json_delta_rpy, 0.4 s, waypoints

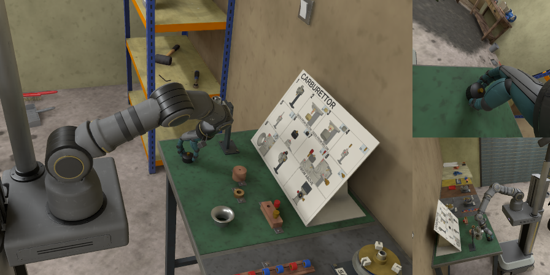R 426 259 23, 0 -1 -100, -59 81 -1, 34, tips 13 17 104, 20 63 105, 5 63 105. Base. Camera 89 -865 903, 27 78 -56, 95 -29 6

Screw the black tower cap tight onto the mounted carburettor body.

{"arm": {"position": {"x": 0.2, "y": -0.2, "z": 6.1}, "grip": 0.23, "thumb": {"thumb_x": 1.0, "thumb_y": 19.4, "thumb_z": -4.8}, "index": {"index_x": -0.8, "index_y": -11.2, "index_z": -2.1}, "middle": {"middle_x": -0.4, "middle_y": -11.2, "middle_z": -3.0}}}
